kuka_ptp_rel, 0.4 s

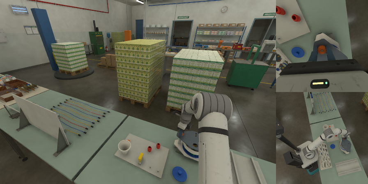R joints 6 45 87 0 47 117, 667 -60 158, 0 0 -100, 85 -53 0, 28. Torso joints 599. Base. Camera 14 164 838, 87 14 -48, 15 -99 0

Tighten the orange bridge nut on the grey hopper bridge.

PTP_REL {A1 0.07, A2 0.03, A3 -0.03, A4 -0.05, A5 0.05, A6 45.38}
GRIP(0.0)
